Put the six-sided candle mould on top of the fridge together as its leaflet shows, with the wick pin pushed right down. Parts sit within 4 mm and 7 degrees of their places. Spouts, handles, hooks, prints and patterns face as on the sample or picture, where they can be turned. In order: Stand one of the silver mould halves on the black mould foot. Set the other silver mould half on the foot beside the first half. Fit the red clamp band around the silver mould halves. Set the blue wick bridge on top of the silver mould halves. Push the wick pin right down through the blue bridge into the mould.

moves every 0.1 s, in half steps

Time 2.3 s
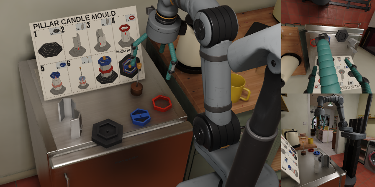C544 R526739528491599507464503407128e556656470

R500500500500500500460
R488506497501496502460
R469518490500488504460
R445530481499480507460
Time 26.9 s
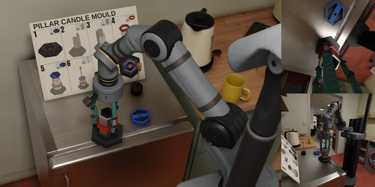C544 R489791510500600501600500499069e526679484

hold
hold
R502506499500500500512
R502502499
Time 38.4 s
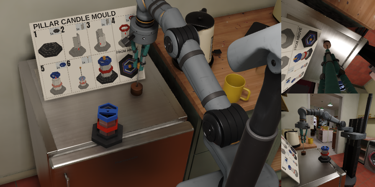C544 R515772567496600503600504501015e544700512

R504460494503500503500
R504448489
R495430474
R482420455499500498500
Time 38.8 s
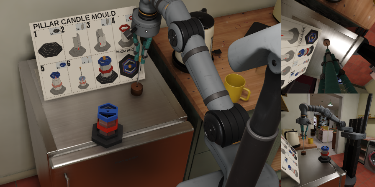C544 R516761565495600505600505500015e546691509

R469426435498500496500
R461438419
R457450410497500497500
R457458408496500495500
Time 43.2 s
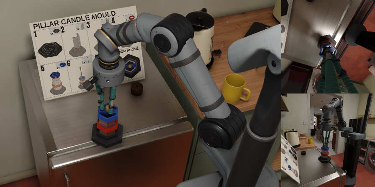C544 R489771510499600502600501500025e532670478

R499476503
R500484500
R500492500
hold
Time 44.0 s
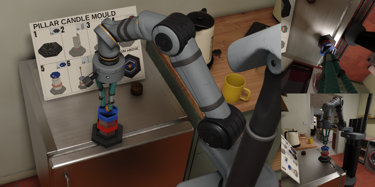C544 R489768510499600502600501500017e533669477

hold
hold
hold
hold
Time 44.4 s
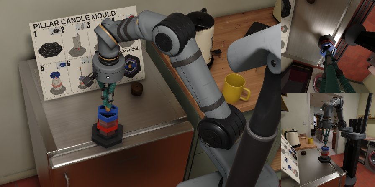C544 R489768510499600502600501500002e533669477

hold
R500506500
R500514500
R500516500
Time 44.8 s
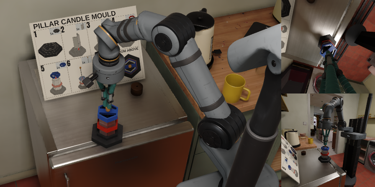C544 R489769510499600502600501500002e533669477

R499520498
R500526500
R500532500
R500534500
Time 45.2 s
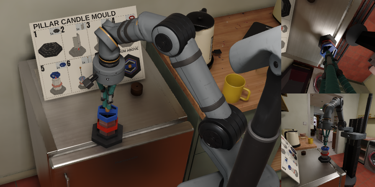C544 R489770510498600503600502500002e532669478

R502536499
hold
R503538501
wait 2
R503518501498500496510
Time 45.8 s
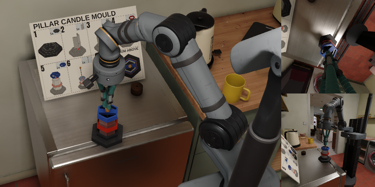C544 R489770510498600503600502500002e532669478

R503500501498500496507
R500498500
R502498499
hold
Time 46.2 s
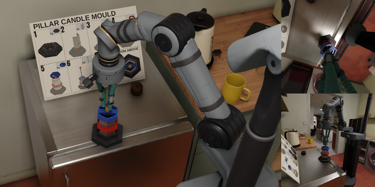C544 R489769510499600502600501500013e532669477

hold
hold
hold
hold
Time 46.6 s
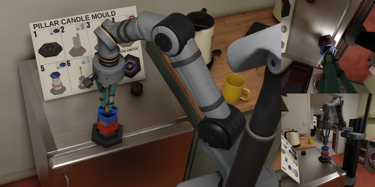C544 R489769510499600502600501500013e533669477

R500488500
R500476500501500502540
R503464497506500508540
R508456494512500517540
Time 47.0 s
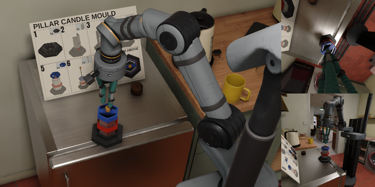C544 R489763509495600505600505500020e536666475

R519452485517500523540
R530454478520500524536
R529458476519500522500
R524464480515500519500
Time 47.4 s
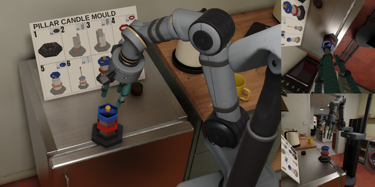C544 R495754505477595519597523502055e553655464

R516474486510500513500e555484475
R508482494505500506500e534492489
R504492498e514498496
Re502500499
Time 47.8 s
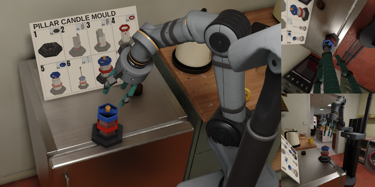C544 R497750504472593523596528503060e562653460

R497502499500500500500
hold
hold
R501500502
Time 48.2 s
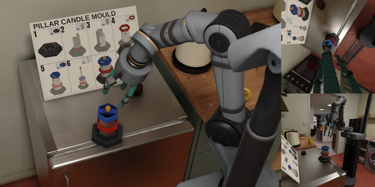C544 R497750504472593523596528503060e562653460

hold
hold
hold
hold
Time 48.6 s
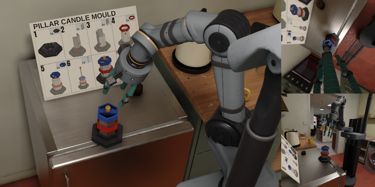C544 R497750504472593523596528503060e561653460

hold
hold
hold
hold
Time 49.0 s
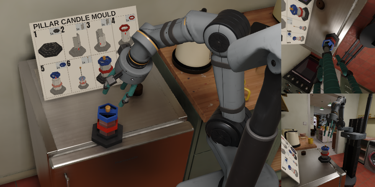C544 R497750504472593523596528503060e561653460

done
